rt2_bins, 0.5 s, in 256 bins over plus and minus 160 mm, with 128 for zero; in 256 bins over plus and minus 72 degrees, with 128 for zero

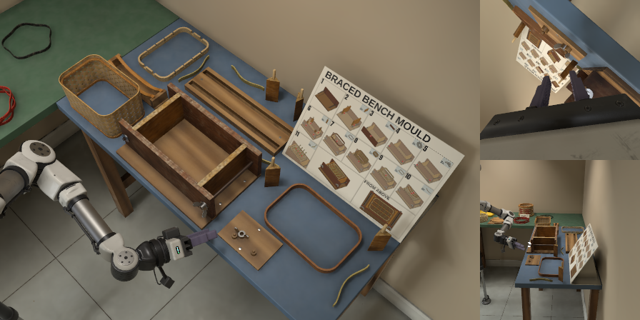R 729 -114 73, 97 -7 -24, -15 60 -79, 36. Base. Camera 518 -620 1264, 28 46 -84, 85 -53 -1

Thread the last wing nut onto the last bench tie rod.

0 162 112 137 76 182 111 172 128 128 128
